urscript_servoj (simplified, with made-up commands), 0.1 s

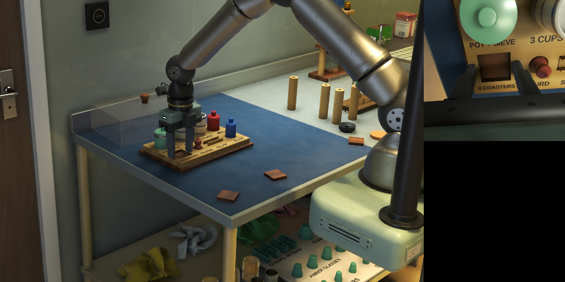R joints -15 45 4 92 -4 43 20, 579 176 39, 0 0 -100, 2 -100 0, 53. Torso joints 474. Camera -627 1219 738, 66 -64 -39, -68 -73 3
servoj([-0.2649, 0.7874, 0.0714, 1.6099, -0.0751, 0.7492, 0.3487])
rq_move(132)
set_torso([0.474])

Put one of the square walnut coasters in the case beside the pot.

servoj([-0.2646, 0.7728, 0.0721, 1.6104, -0.0741, 0.7632, 0.3479])
